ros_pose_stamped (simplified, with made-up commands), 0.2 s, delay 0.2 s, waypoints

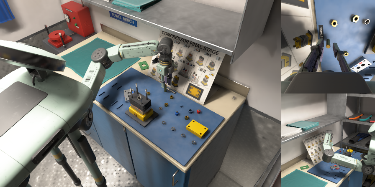R 674 -249 78, 0 0 -100, -97 26 0, 29. Base. Camera -163 -631 912, 59 40 -70, 48 -87 -9
pose: {position: {x: 0.6736, y: -0.2489, z: 0.0784}, orientation: {x: -0.608, y: 0.794, z: 0.001, w: 0.002}}
gripper: {position: 0.0286}
base: {forward: 0.0000, left: 0.0000, turn_left: 0.000}

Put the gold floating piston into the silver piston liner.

pose: {position: {x: 0.6736, y: -0.2486, z: 0.0785}, orientation: {x: -0.612, y: 0.790, z: 0.000, w: -0.001}}
gripper: {position: 0.0066}
base: {forward: 0.0001, left: 0.0003, turn_left: 0.000}
